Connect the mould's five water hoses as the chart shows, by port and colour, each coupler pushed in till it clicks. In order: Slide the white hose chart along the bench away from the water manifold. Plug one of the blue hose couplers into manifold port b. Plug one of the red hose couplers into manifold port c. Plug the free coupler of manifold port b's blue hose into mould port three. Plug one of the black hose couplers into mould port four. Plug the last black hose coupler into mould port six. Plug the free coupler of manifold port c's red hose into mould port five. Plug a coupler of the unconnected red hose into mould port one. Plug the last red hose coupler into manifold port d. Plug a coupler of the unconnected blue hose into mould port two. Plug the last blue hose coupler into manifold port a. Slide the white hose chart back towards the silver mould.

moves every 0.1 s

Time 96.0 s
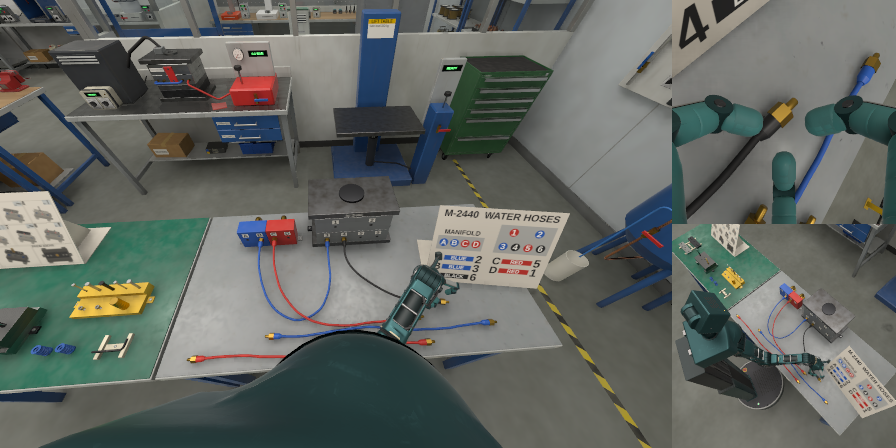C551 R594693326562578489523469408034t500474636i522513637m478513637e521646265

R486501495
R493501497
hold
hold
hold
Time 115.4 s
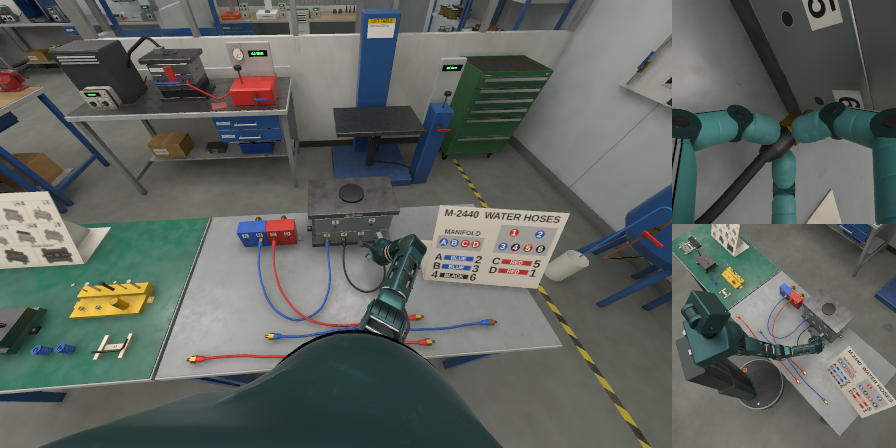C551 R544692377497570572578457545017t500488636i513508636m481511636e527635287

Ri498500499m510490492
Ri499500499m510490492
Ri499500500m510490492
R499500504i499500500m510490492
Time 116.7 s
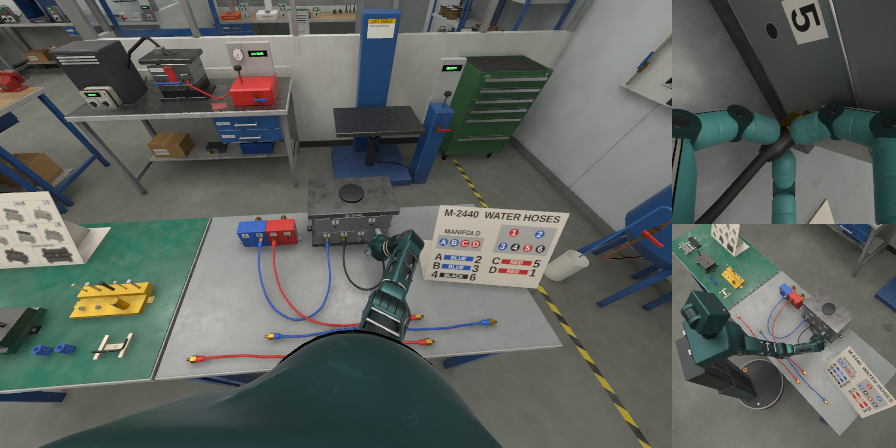C551 R543692382497570572578457545016t500488636i512507635m481511636e528632291

Ri495499497m512488489
Rt499509493i494498497m514487488
R500499502504500500500t499510493i494498497m515487487
R500498502508500501500t499510493i494499498m515486487
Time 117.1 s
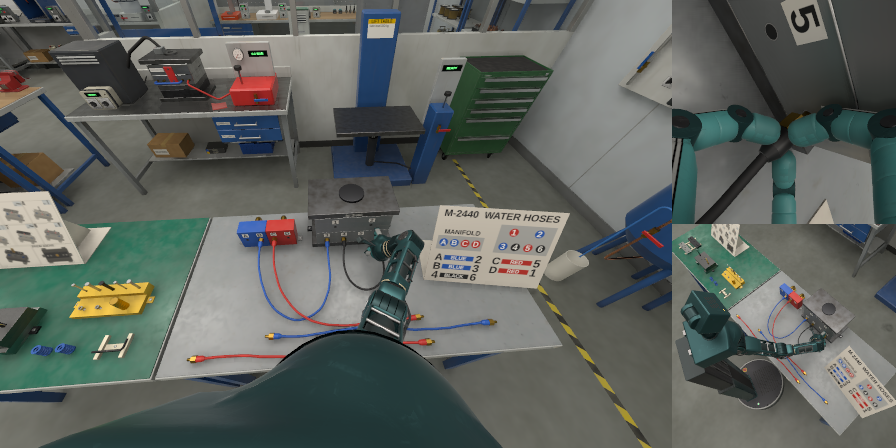C551 R543692382497568573578456544015t500488636i511506633m481511636e528633290

R501497503509500501500t499510493i495499499m514487488
R501496504509500500500t499510493i497498497m514488489
R501497507506500500500t499510493m513488489
R500498511503500500500t499510493m514488489
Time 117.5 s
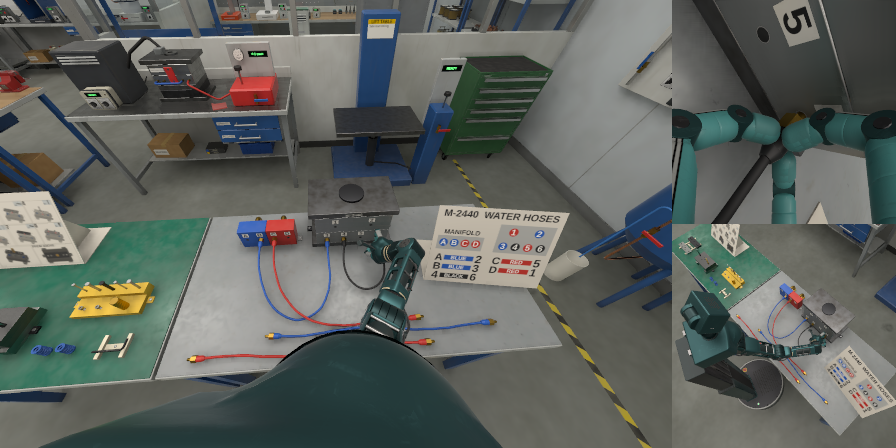C551 R543691383496560580578452539011t500488636i507504630m481511635e528635288

R500498514t499510493i499499500m513488489
R499498515t499510493i500500501m513487489
R499497515t499510492i501501502m513487489
R500497516t499510493m513487489
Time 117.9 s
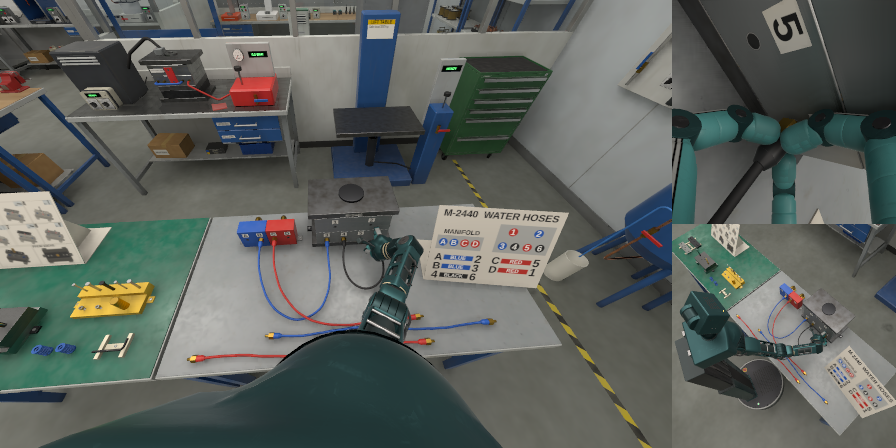C551 R543692386496560580579453539011t500488636i506503629m481511635e528632291

R500497518i497498499m515492492
R500497519
hold
R499497518
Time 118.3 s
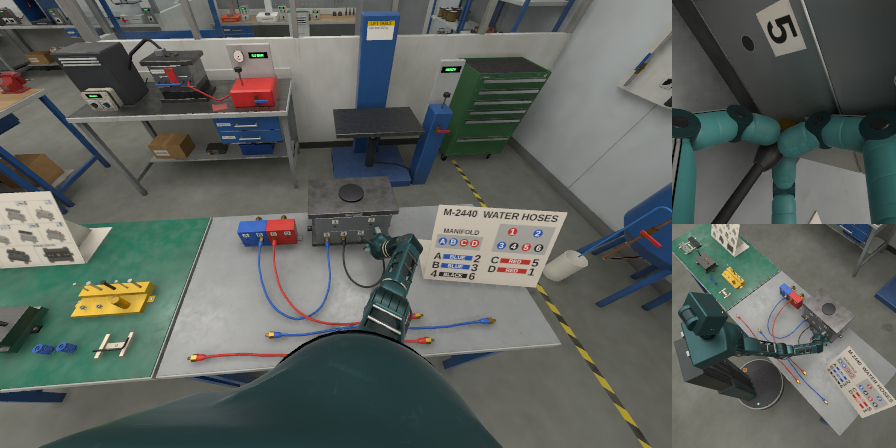C550 R543691388496560580579452539009t500488635i504502627m480511636e529631294

hold
hold
hold
R500498511
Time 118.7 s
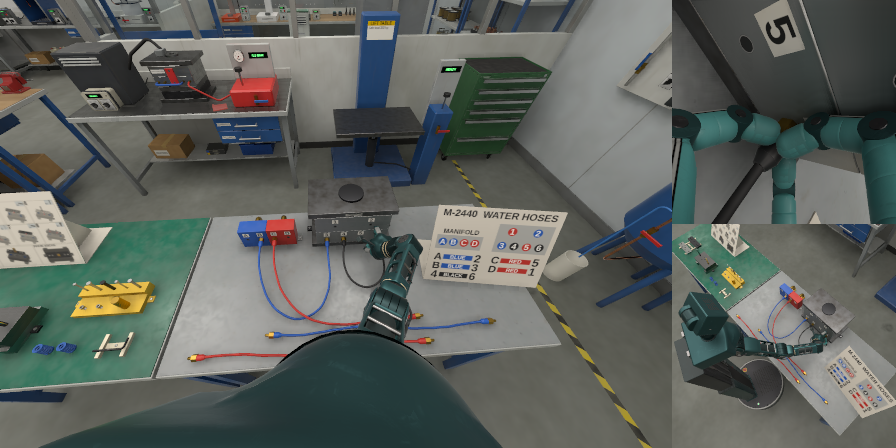C550 R543691388496559581579452539009t500488635i503502627m480511636e529631294

R500498506
R500498501
R500498497
R500498495
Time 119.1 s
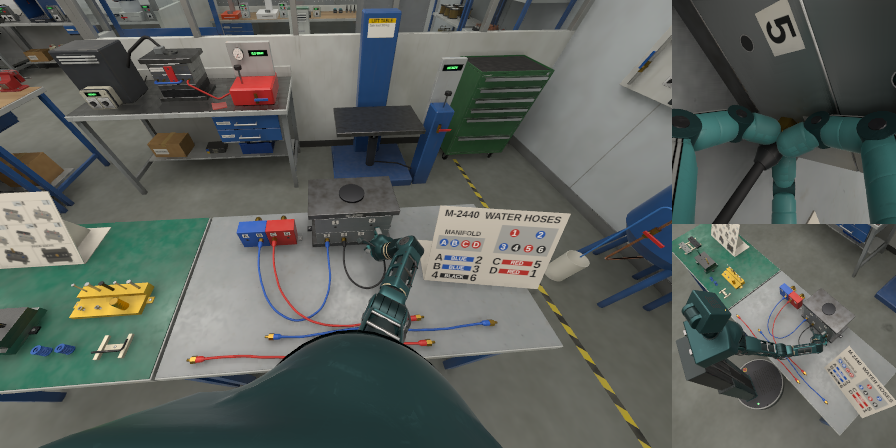C551 R543691385496559581578451539009t500488636i504502628m481511637e528633289

R500499494
R500500494
R500500494t500510491m515491488
hold
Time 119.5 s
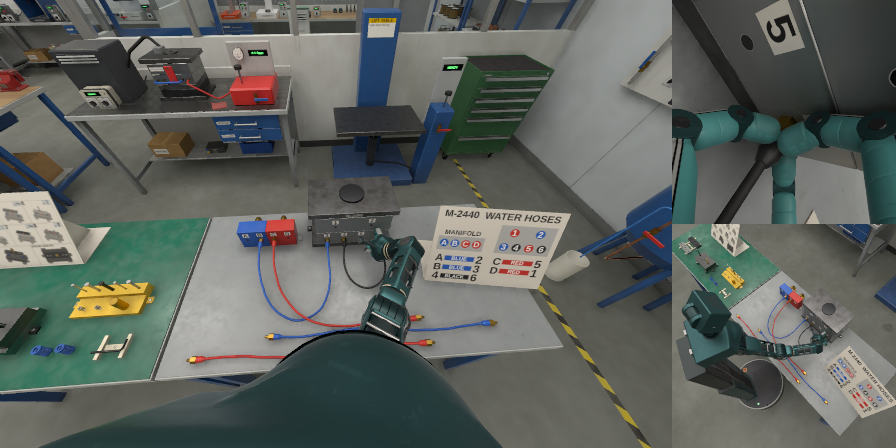C551 R543691385496558581578451539009t500488637i504502629m481511637e528634288

hold
R500500496t500508494m511493492
R500500498t500503498i499500500m504498498
Rt500499500i501500500m499500500
